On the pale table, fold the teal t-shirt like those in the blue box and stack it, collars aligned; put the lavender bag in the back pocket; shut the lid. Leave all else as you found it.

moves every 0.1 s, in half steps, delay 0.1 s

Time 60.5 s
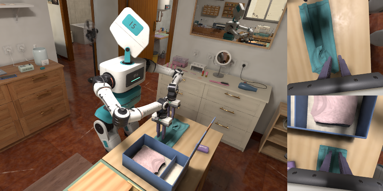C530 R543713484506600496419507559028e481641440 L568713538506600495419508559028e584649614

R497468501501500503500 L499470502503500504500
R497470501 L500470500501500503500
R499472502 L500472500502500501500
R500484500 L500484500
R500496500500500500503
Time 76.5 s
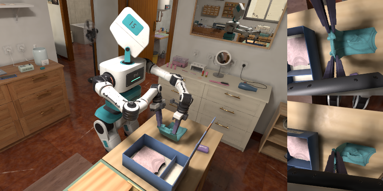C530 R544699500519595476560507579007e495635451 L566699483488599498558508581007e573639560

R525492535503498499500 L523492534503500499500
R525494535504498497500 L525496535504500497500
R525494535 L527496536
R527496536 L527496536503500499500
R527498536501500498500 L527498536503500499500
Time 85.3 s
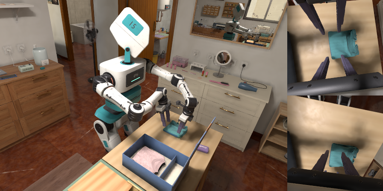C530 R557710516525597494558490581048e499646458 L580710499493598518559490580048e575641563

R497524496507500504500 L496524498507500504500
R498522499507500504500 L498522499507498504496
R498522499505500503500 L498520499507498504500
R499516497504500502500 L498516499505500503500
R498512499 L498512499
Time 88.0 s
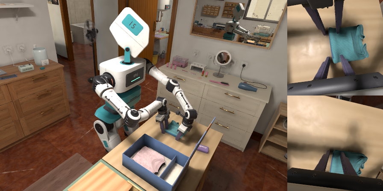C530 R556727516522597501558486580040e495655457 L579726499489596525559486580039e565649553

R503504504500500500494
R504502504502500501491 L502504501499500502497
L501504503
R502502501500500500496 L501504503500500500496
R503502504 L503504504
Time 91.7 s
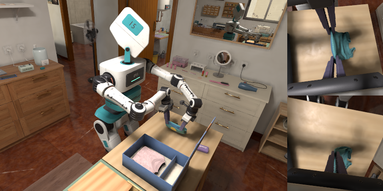C530 R559709519519598497558492581008e502646461 L582709503485597520559492580008e574641562

R499458497496500503500 L500456500496498503500
R499456497496498503500 L501456498496498503500
R496456494496496503500 L500456496496498503500
R496454491496496503500 L498454495496496503500e504474504
R495454488496494504500 L498454495496494503500
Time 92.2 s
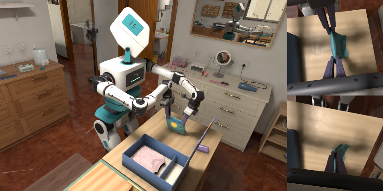C530 R559695518517598493557496582008e504637462 L582695502482597516558497582008e577635564

R496454487496492504500 L499454493496492503500
R496454485496492503500 L500454491496492503500
R495456484495492502500e497456492 L498456490496492504500
R493458483495492502500e493442492 L496458489496490504500e502472501
R493460483496490504500 L497460492496490503500e501464503
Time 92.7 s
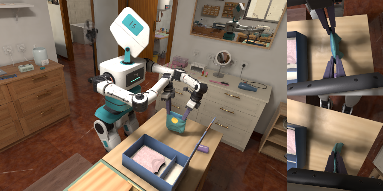C530 R558684515515598491551501586008e504630461 L581684500479597511552501585008e577630564

R492462480496490504500 L498462490496490503500
R493464479496490503500e487464489 L497464487495488502500
R490468475496486503500e481460484 L496466487495488502500
R489466472495486502500e481468484 L496466487496486503500
R488468470495486502500e481474484 L495468484496484503500
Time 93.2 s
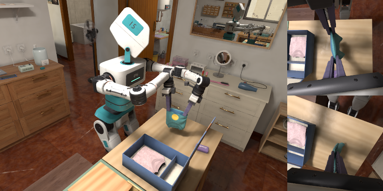C530 R555672508513598488541506591008e500616457 L581672497476597504541506591008e576622564

R488472470495484502500e478472482 L494474481496484503500
R488474467496482503500e472466479 L494474481496484503500
R488476467496482503500e472474479 L492474480496484503500
R489478468497484501500 L492478480495482502500
R489480468496484500500 L493480483496482500500
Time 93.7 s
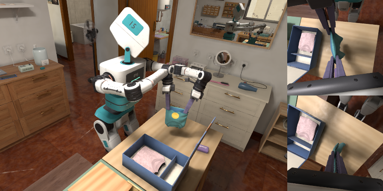C530 R552665499514598486526510596007e493610452 L578664492473596497526510596008e575620563

R489482468496484500500 L494482486497484501500
R490484470497486501500 L495484484497486501500
R491486473497486501500 L495486484497488501500
R492488476497488501500 L495486488497488501500
R495490479497490501500 L494490490497488501500
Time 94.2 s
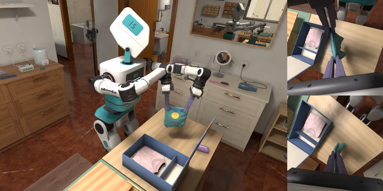C530 R549660491516598486512513598007e487609447 L577660487473596490512513598008e575618563

R495492484497492501500 L497492492499492502500
R498494490 L498496495499496502500
R500498496500498500500
R500500500
hold
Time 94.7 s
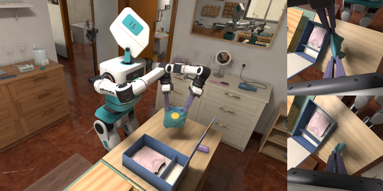C530 R548659488516598485507514599007e485609446 L576658486473596488507514599008e575618563

hold
hold
hold
hold
hold
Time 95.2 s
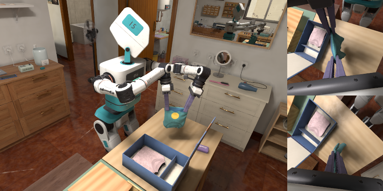C530 R548659488516598485507514599007e485609446 L576658486473596488507514599008e575618563

hold
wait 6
R498498495498496499500 L500498496500496500500
R497498487497494501500 L497498492498494499500
R496496482497492501500 L496496489496492500500
R495496479496490500500 L496496489496490500500
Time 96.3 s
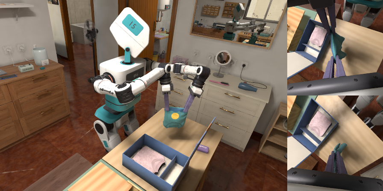C530 R548658485517597485503515599007e484609445 L575658484474595486504516599008e575618563

R495496475496490500500 L496496487496488500500
R494496472496488500500 L495496484495488502500
R495496470496486500500 L493496483495488502500
R496496469493486501500 L494496481495486502500
R494496468493486501500 L492496480493486501500
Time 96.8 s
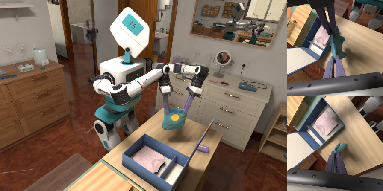C530 R547657479519597482493519598007e480609442 L574657480475594479493520598008e575618564

R493496465494486499500 L493496479493486501500e504496506
R493496461494484499500 L491496478494484499500
R494498459491484500500 L492496476492484498500
R496498460491484500500 L493496474491484500500
R496496458492484498500 L491496473491482500500
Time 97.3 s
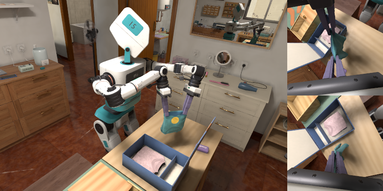C530 R545656468522595478479526594007e473610438 L572656474479593469479527594008e576618565

R496496455492482498500 L490496470492482498500
R494498454492482498500 L490496470492484498500
R496498453490482497500 L490498470492484498500
R496498453490484497500 L491500469490482497500
R496500453490484497500 L489498468490482497500
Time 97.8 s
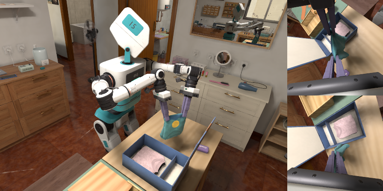C530 R544656454528592475463535586007e463613433 L569655465487590458463535586007e576619564

R497500452491482496500 L490498466490484497500
R497500452491482496500 L490500466490484497500
R500500451491484496500 L490500466490484497500
R501500449491484496500 L493500465490484497500
R501502449491484496500 L492502462491482496500
